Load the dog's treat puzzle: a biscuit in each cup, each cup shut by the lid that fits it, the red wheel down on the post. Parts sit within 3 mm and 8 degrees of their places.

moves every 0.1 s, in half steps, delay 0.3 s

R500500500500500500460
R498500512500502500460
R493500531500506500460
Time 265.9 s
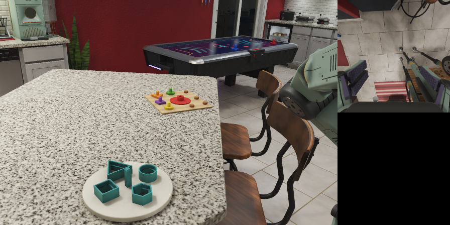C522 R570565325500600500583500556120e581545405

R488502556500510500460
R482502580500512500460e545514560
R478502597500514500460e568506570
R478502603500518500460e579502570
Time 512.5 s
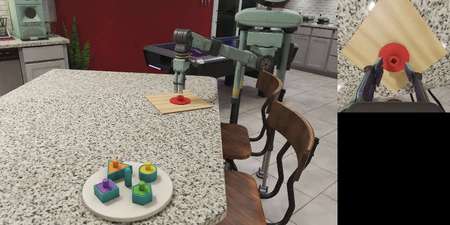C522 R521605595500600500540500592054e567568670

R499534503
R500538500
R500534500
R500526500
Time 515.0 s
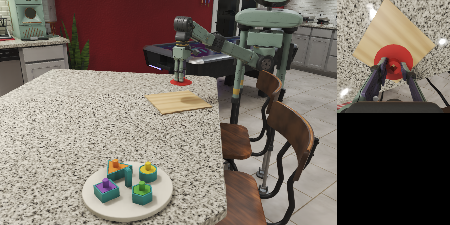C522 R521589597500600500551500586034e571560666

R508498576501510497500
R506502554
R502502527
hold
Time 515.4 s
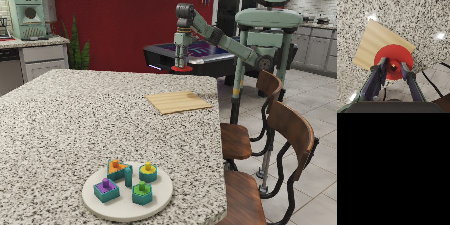C522 R523578616499600500562501578034e569554685

R500502500500500500500
hold
hold
B500501501
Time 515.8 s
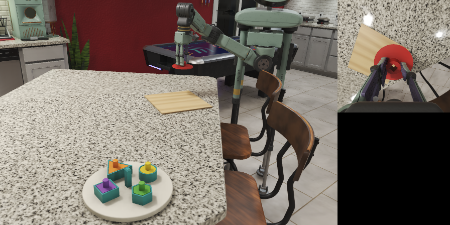C522 R524578623500600500563500577034e568554692

B502505507
B504513519
B507522533
B509530544
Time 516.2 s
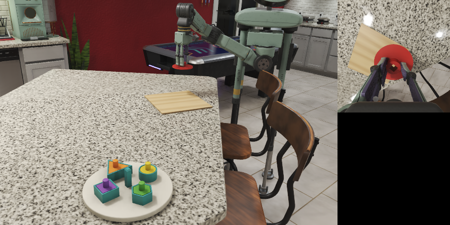C522 R524579623500600500563500577034e568554692

B510535551
B510537553
B510535550
B509531546
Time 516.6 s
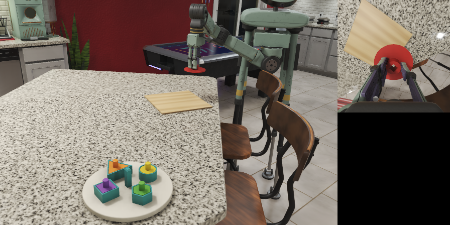C522 R547579602500600500555500584034e587554673

B507524537
B505515523
B502506509
hold
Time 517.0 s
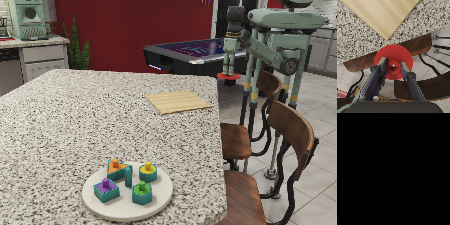C522 R584579577499600500542500591034e610554655

hold
hold
hold
hold
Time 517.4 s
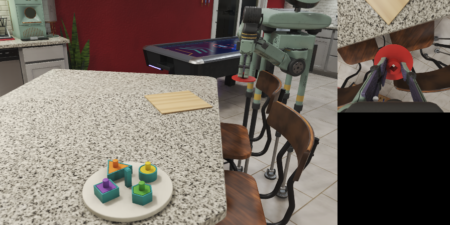C522 R590579574500600500539500592034e613554653

B502501499
B504502498
B507504496
B511507494
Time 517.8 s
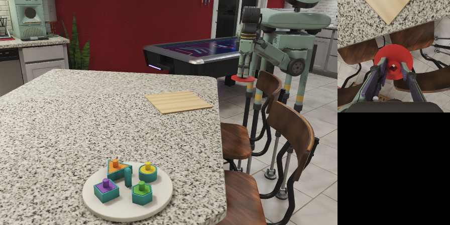C522 R590579574500600500539500592034e613554653

B514509493
B517510491
B520511490
B523513488
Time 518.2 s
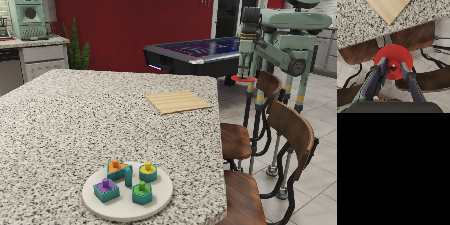C522 R590578572500600500541500591034e614554650

B526515487
B529517485
B532518484
B535520482
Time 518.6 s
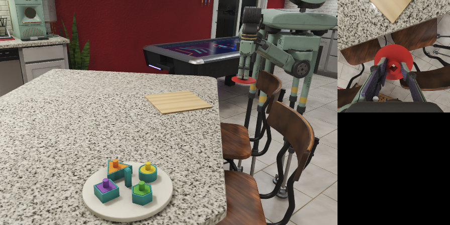C522 R589579567500600500543500590034e615554645

B538522480
B540523479
B542524479
B544524478
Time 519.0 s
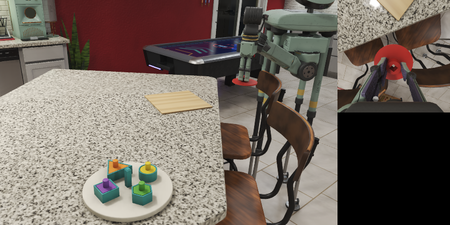C522 R588578558500600500547500588034e618554635

B548526476
B549528474
B551529474
B554530472
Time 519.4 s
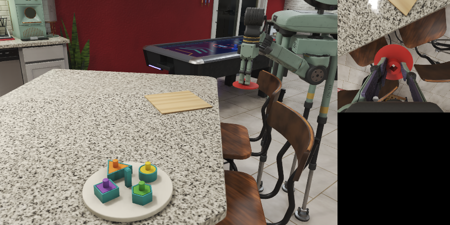C522 R586578546500600500553500585034e621554621

B555530472
B556531471
B558533470
B561534469
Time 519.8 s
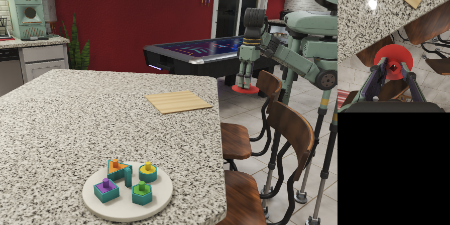C522 R582578532500600500560500580034e623554604

B562534469
B563535468
B564536467
B565536467
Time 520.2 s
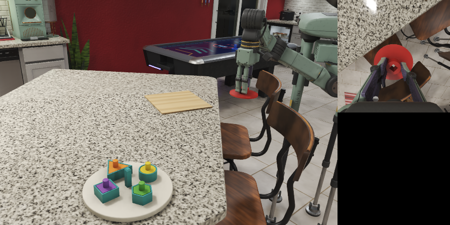C522 R576578515500600500568500574034e624554579

B567537466
B568537466
B567537466
B568537465
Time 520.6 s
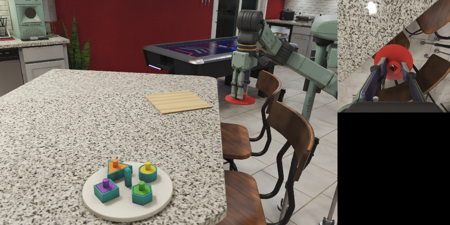C522 R569578501500600500574500568034e623554564

B567537465
B567537466
B567537466
B566536466
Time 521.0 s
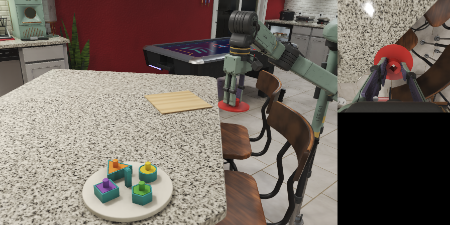C522 R560578484500600500580500560034e619554541

B565536467
B566536466
B566536466
B565536467
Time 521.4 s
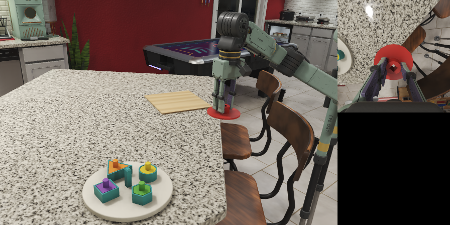C522 R548579469500600500586500551034e614554520

B563535468
B562534469
B560533470
B558532470
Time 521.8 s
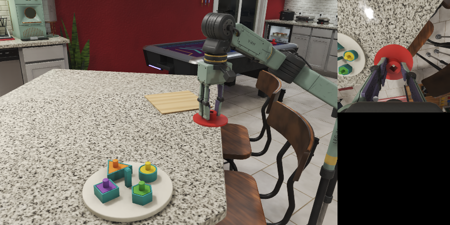C522 R534579454500600500591500541034e604554495

B556532471
B554531472
R500500500 B552529473
B552529473
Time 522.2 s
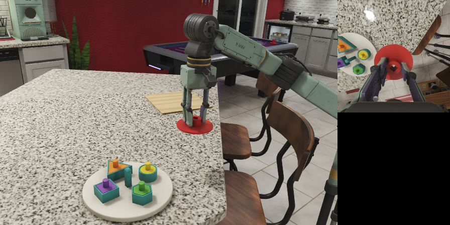C522 R521579443500600500595500532034e595554477

B551528474
B547526477
B545525477
B542524478
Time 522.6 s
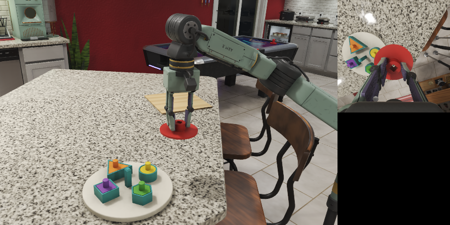C522 R511578436500600500597500525034e588554466

B540523479
B537521481
B534520483
B532518484
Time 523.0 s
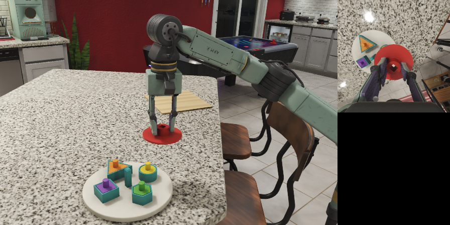C522 R499579428500600500598500518034e577554451

B528516485
B526515486
B523514488
B520512490
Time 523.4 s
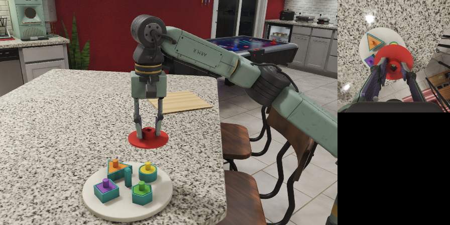C522 R491579424500600500599500513034e571554445

B517510491
B514508493
B511506495
B508504496
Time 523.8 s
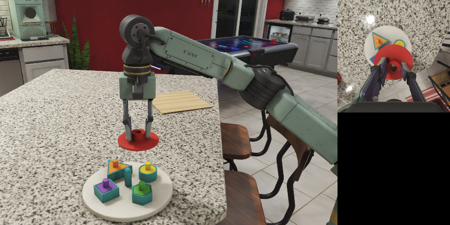C522 R485579421500600500600500509034e566554439

B504503497
hold
hold
hold
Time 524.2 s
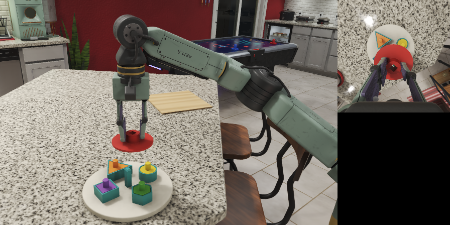C522 R482579420500600500600500508034e563554436

hold
R496518500
R492536501500502500500
R490546502500514500500
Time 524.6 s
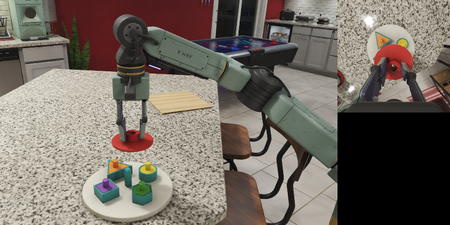C522 R482579420500600500600500507034e563554436

R490546502500526500500
R492546501500532500500
R492544501498530501500
R492544501498520501500
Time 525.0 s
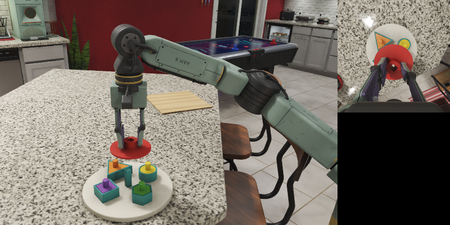C522 R481586420500600500600500500034e563558438

R494540502
R498522501
R500508500
hold
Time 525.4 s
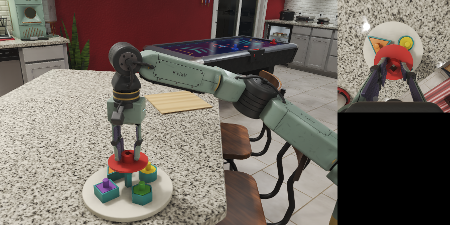C522 R479596420500600500598500482034e563562440

hold
R500502500
R500506500
R500508500
R500510500
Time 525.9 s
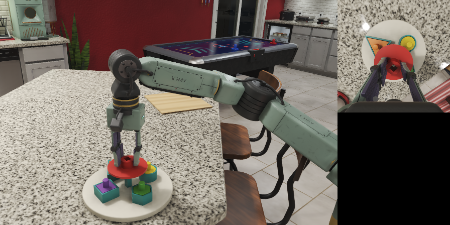C522 R479598420500600500598500483034e563563441

R500510500
R500510500
R500510500
R500512500
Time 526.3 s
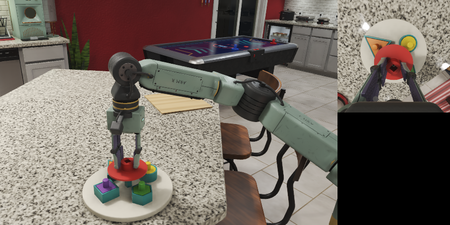C522 R479600420500600500598500483034e563564442

R500512500
R500510500
R500510500
R500510500
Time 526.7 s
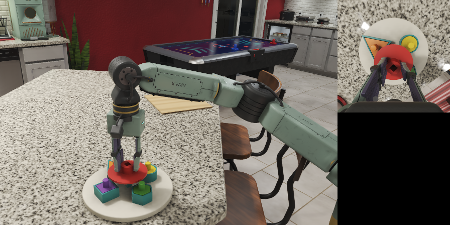C522 R479603420500600500598500483034e563565442

R500510500
R500510500
R500508500
hold
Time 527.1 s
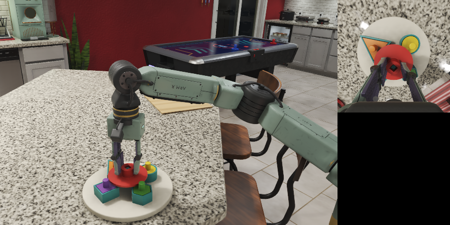C522 R479605420500600500598500483034e563566443

hold
R500500500502500499516
hold
hold
hold
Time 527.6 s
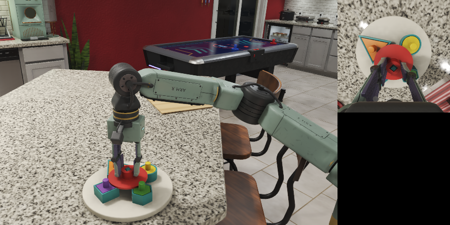C522 R479606420500600500598500483034e563567443

hold
hold
hold
hold
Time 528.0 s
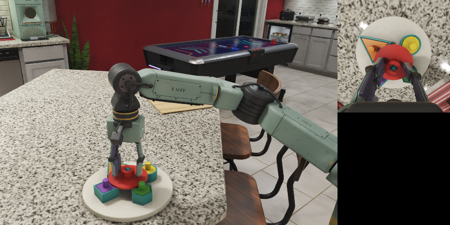C522 R479606420500600500598500483051e563566443

R500480500
R502456499
R506428498
R516414496500500500530
R539422489
R562444482
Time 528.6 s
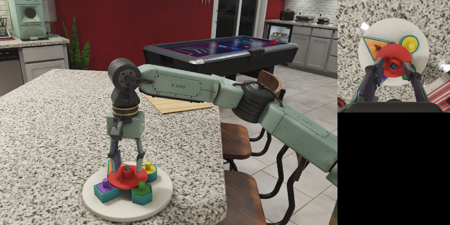C522 R479600420500600500598500483051e563562441

R562470484
R547490488
R525502492
hold
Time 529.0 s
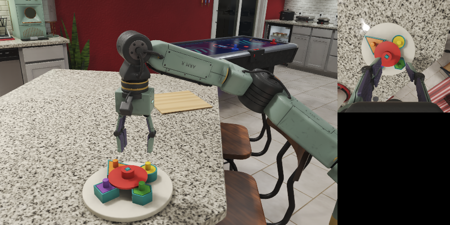C522 R488585417500600501598501483069e570555443

hold
R500500500
hold
hold
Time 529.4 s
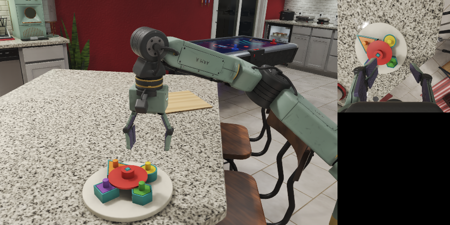C522 R493585416500600501598500483081e572555445

hold
hold
hold
hold
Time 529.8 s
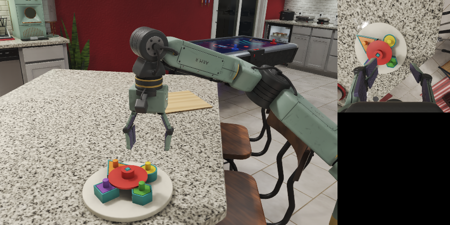C522 R493585416500600500598500483081e572555445

hold
hold
hold
hold
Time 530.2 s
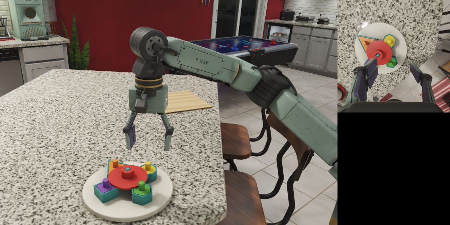C522 R493585416500600500598500483081e572555445

done
